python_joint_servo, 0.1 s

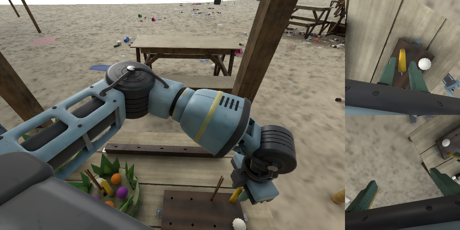R joints 9 118 31 129 -57 86 -132, 325 -327 336, 0 0 -100, 0 100 0, 110. L joints 111 0 -102 94 -89 78 36, 388 -79 118, 1 1 -100, -84 -54 -1, 28. Torso joints 465. Base. Head 23 42. Camera 153 32 570, 68 29 -67, 39 -92 0
right.servo_j([0.149, 2.065, 0.537, 2.243, -0.996, 1.503, -2.310])
right.gripper.move(0.110)
left.servo_j([1.941, -0.005, -1.785, 1.634, -1.552, 1.364, 0.629])
left.gripper.move(0.028)
torso.move(0.465)
base.move(0.000, 0.000, 0.000)
head.move(0.396, 0.734)

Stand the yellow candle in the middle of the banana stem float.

left.gripper.move(0.025)
